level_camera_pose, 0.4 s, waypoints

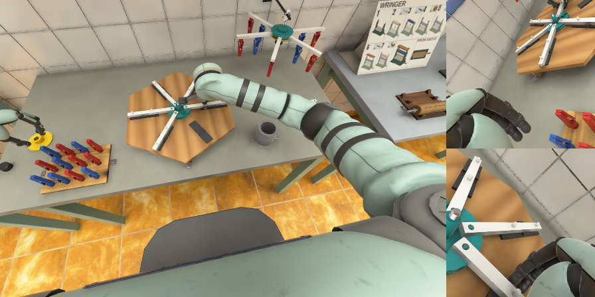R -58 494 454, 0 100 0, -17 0 98, 17, tips 13 24 105, 18 54 106, 4 54 105. L -491 405 248, 0 100 -1, -41 -1 -91, 26, tips 13 -20 105, 18 -58 106, 3 -59 106. Base. Camera 586, 2 88 48, 100 -2 0
R486623363500600500483500598017t500500500i500500500m500500500 L377601312500600499459499409026t500500500i500500500m500500500 B500500500

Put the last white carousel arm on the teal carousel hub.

R493617361501600501483499598026t500496500i500505500m500505500
